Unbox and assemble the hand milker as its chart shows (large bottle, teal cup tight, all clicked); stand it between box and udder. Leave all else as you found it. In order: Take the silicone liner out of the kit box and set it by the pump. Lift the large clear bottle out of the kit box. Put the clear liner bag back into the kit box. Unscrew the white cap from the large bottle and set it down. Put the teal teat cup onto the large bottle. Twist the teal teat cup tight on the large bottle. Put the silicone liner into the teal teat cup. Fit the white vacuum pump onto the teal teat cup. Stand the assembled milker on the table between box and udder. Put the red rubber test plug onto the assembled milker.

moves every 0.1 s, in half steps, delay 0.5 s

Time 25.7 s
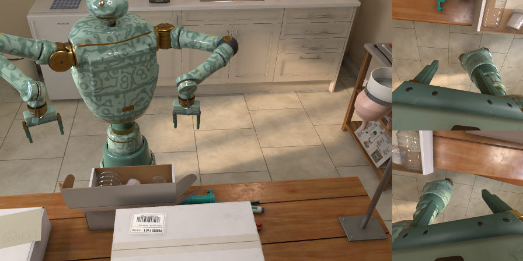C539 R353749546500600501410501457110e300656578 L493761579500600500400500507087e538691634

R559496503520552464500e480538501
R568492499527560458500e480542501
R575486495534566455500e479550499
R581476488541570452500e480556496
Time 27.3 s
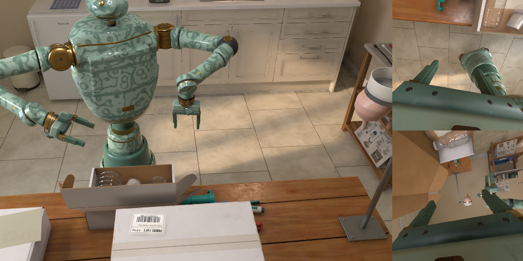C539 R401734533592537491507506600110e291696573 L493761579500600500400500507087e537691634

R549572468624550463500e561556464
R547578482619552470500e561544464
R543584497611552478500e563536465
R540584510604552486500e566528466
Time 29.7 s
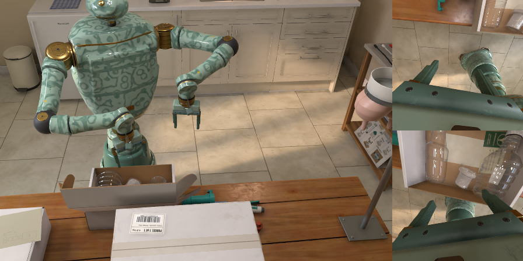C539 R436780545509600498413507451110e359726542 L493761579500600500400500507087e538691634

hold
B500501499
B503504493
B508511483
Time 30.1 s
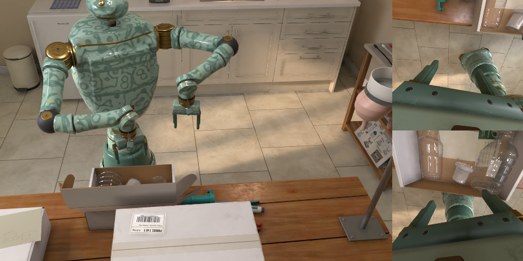C539 R435778548500600500410500456110e363724542 L493761579500600500400500507087e538691634

B513518472
B517524462
B521529454
B524533448
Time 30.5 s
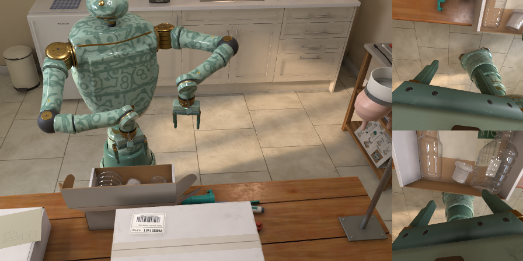C539 R435778548500600500410500456110e363724542 L493760579500600500400501507087e538691634

L500500500 B526534445
B526534445
B524533448
B522530452
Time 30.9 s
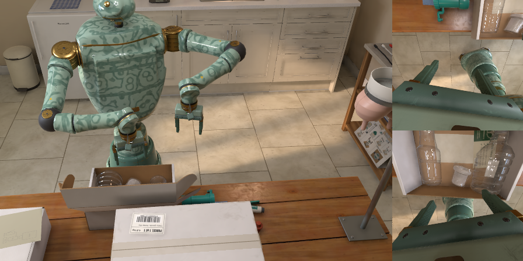C539 R436778544500600500406500465110e363724544 L496761569500600500401500517087e545691622

B519525460
B514520469
B509513480
hold
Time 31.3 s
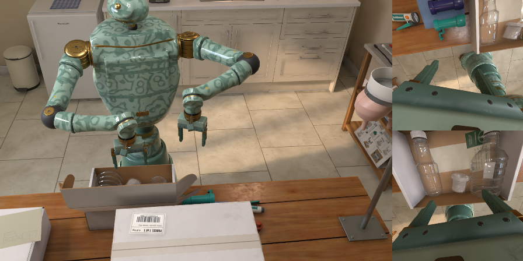C539 R436778537500600500402500481110e364724549 L499761551500600500405500533087e556691596

hold
hold
hold
hold
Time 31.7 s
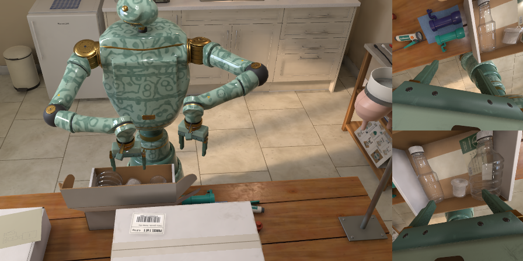C539 R435779532500600500400500492110e365724552 L500761539500600500410500543087e561691576

hold
hold
R497520512500514500469
R496540524500530500460
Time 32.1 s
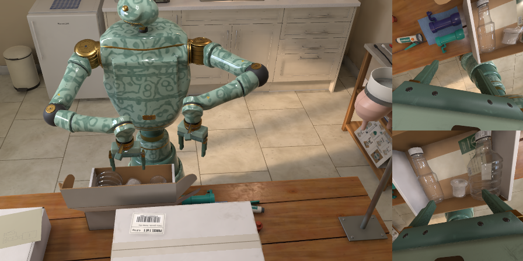C539 R435778532500600500400500492110e365724552 L500760539500600500410501543087e562691573

R496548529500536500460
R494546525500532500478
R497528517500520500500
R499508507
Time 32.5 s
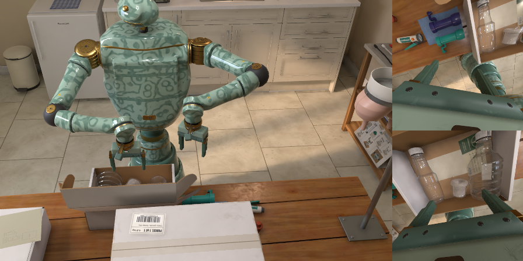C539 R435779532500600500400500494107e365724552 L500761539500600500410500543087e562691574

hold
hold
R502504504497500499500 L490502498501514502500
R501512506494498501500 L479504492504530503500
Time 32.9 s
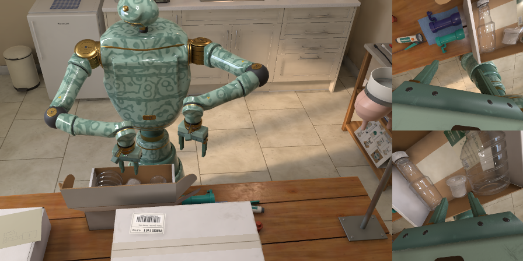C539 R434789537500600500402500518048e364729555 L500761539500600500410500543087e562691574

R501526511487496502500 L461508483505554506500
R502536513484496503500 L447510477508576512500
R502542513484498503500 L439512474507590514500
R501542511486498502500 L436514473506596517500
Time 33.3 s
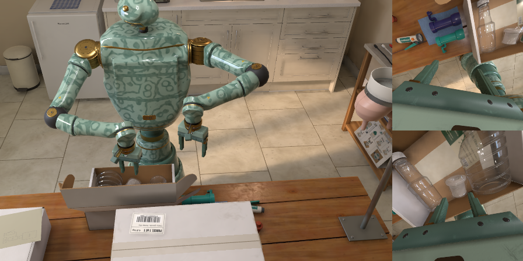C539 R434789538500600500402500519048e364730555 L500761539500600500410500543087e562691574

R500538504491498500500 L436514473503596521500
R498532501496498500500 L435514471500596522500
R499528498 L435514471499594525500
R499526498 L436512473498592528500
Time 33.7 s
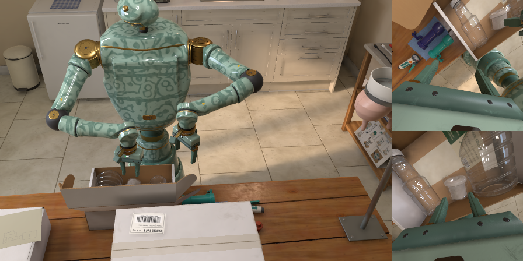C539 R434795540498600490401500517048e364734557 L490763535495600506440492579087e556695569

R499516498 L438512472494590529500
R500504500500500500477 L441512475493582528500
L456510483492560521500
R500498500500500500464 L472504489494538516500
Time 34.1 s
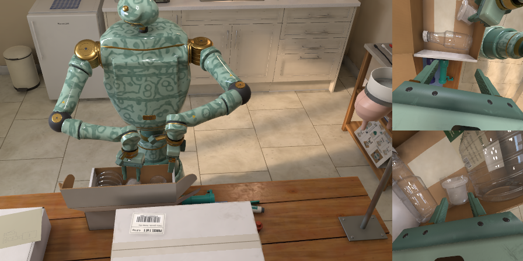C539 R434804541498599485401500515048e365738561 L476766528487598516510485598087e544704562

L488502494497518508500
R500504500
L500500500
hold
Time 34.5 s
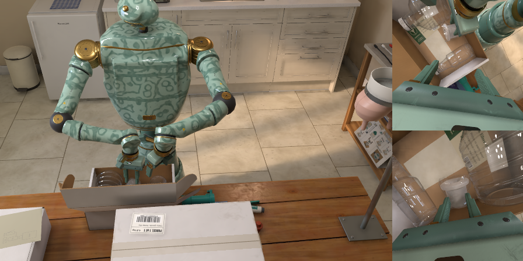C539 R434807540498599485401500515035e365740562 L465768523480595525564493576087e530713558

hold
hold
hold
hold
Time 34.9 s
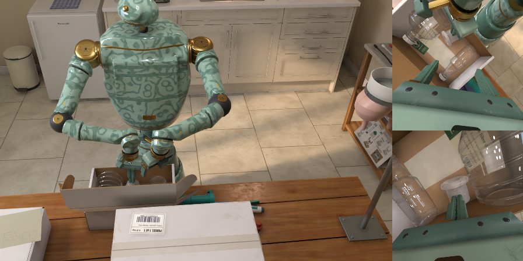C539 R434806540498599485401500515001e365740561 L461769522478594527577500564087e525715557

hold
hold
hold
hold
hold
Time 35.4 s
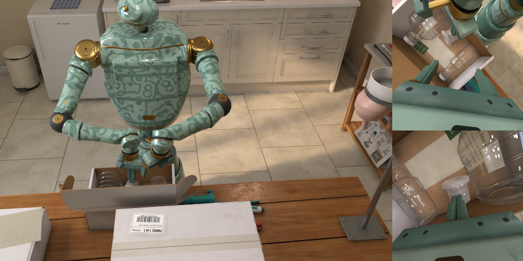C539 R434806540498599485401500515001e365740561 L461769522478594526577500564087e526715557

R498486501
R498470501497498499500
R496466497490492498500
R496474495483484497500
R493484495477474493500
R490490494472470491500 L496500502
R492492493470468492500 L481506502
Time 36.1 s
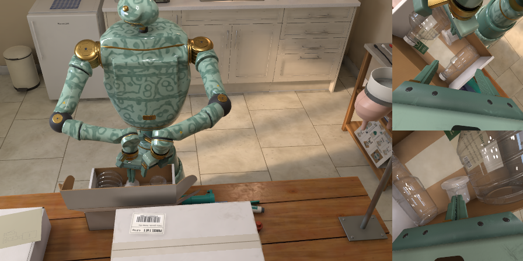C539 R434804540498599485401500515001e365740561 L461769522478594526577500564087e526715557

R492492493470468492500 L466514503
R492492493470468492500 L460518504
R493492495469468490500 L458518505
R493492495469468490500 L458516505
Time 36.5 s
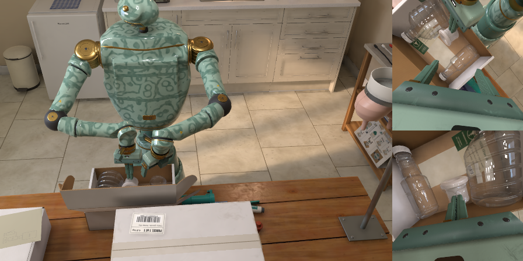C539 R433800539503596473400504503001e360738562 L461769522478594526577500564087e526715557

R491490495470466492500 L460516504
R493490495470466492500 L461518506
R494490496469468490500 L461518506
R492488497469468490500 L460518504
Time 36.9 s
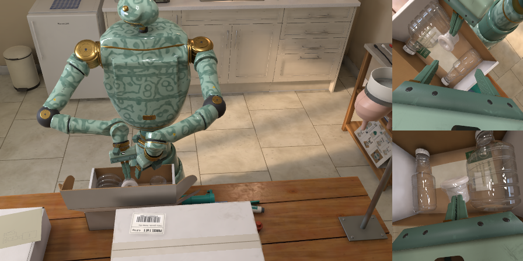C539 R431798537519586453403508475001e351738567 L454772522478594527577500564087e521717556

R492488497470470492500 L461516503
R496494497480480496500 L475510503
R500498500
hold
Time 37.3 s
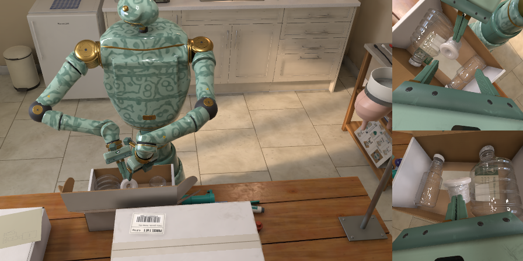C539 R430796536537572442413505451001e341736573 L445776523478594527577500564087e512719556

R501498502499500498500
hold
hold
hold
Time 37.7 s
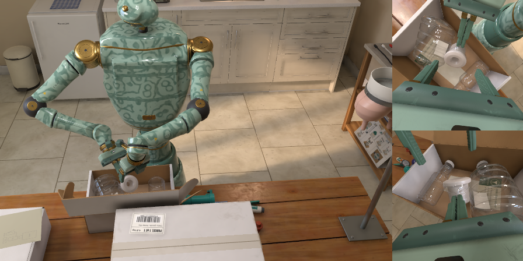C539 R428795536551560439423500436001e334733579 L438779524478594527577500564087e505721557

hold
R500498500
hold
hold
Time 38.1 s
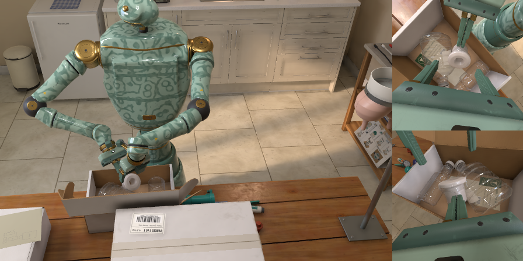C539 R429795536551560438423500436001e334733579 L438779524478594526577500564087e505721557

hold
hold
hold
hold
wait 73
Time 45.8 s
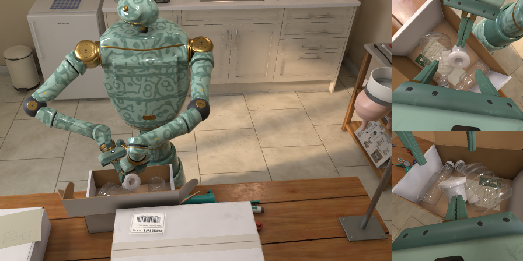C539 R429794536551560438423500436001e334733579 L438779524478594526577500564087e505721557

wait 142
L503512505486512513500
L507524510475524527500
L508528512474528530500
L505528511477524526500
L498530510481518520500
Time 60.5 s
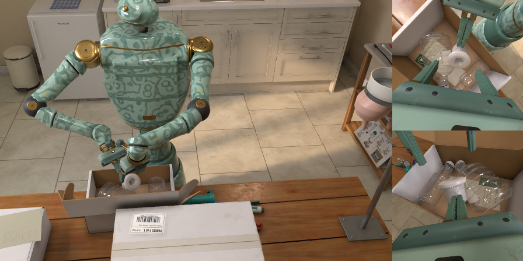C539 R429794536551560438423500436001e334733579 L438779524478594526577500564087e505721557

L493530508486512513500
L490532507495506507500
L487532506
L485532505
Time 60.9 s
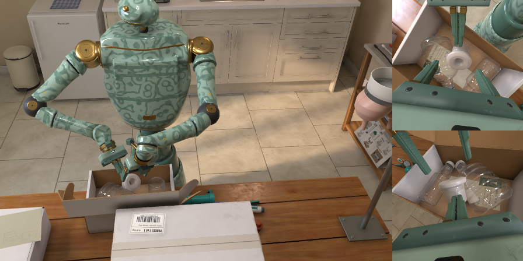C539 R429794536551560438423500436001e334733579 L439784526465592517584523549087e515728560

L485530505
L491518504498500501500
L497506504498500501497
hold
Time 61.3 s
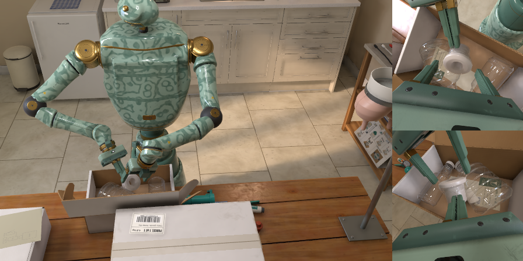C539 R429794536551560438423500436001e334733579 L438791527458590513585534540087e519735564

L500500500500500500497
hold
L500498500500500500497
hold
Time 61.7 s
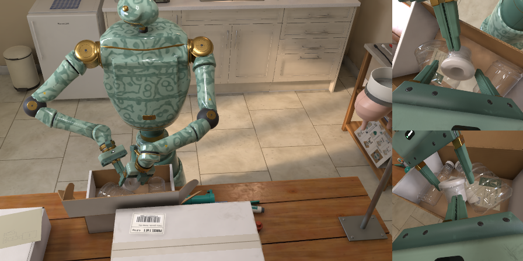C539 R428794536551560438423500436001e334733579 L435796528458590512585535540087e515738566

L501498502500500500497
hold
L500500500500500500497
hold
